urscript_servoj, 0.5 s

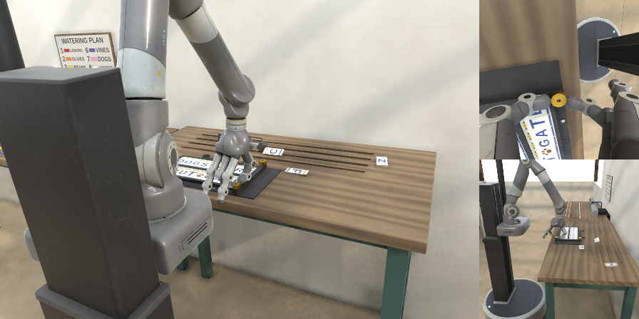R joints -22 17 -25 132 1 46 166, 413 0 891, -12 3 -99, -97 19 12, 26, tips 0 -27 158, 30 99 175, 0 22 160, -30 101 175. Torso joints 731. Base. Camera -440 -504 1382, 80 46 -38, 47 -88 -6
servoj([-0.3839, 0.2981, -0.4365, 2.3054, 0.0151, 0.8111, 2.8964])
rq_move(211)
set_thumb([0.000, -0.027, 0.158])
set_index([0.030, 0.099, 0.175])
set_middle([0.000, 0.022, 0.160])
set_ring([-0.030, 0.101, 0.175])
set_torso([0.731])
set_base([0.000, 0.000, 0.0000])

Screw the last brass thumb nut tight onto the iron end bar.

servoj([-0.3231, 0.2611, -0.2767, 2.3378, -0.2274, 0.7351, 2.1142])
rq_move(212)
set_thumb([0.000, -0.026, 0.158])
set_index([0.030, 0.122, 0.160])
set_ring([-0.030, 0.122, 0.160])
set_base([0.000, 0.000, 0.0002])
